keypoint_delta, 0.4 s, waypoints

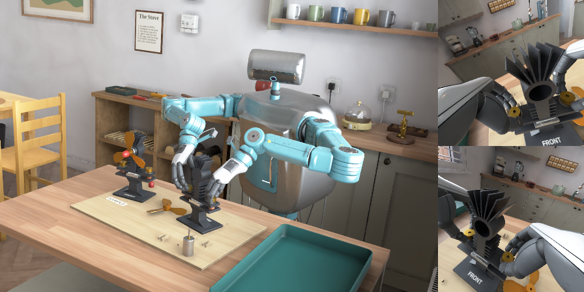R -56 578 1445, 32 91 -26, -64 1 -76, 24, tips 15 27 125, 21 66 126, 5 67 125. L 23 578 1362, -29 94 18, 52 0 85, 26, tips 15 -26 124, 21 -66 125, 4 -69 126. Base. Camera 707, 2 29 96, 100 -7 0

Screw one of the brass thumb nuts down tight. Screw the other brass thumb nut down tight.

R499501499489500487516500517t501512497i499491497m500495499 L501501501491501486508501510t501488498i499508498m500504499
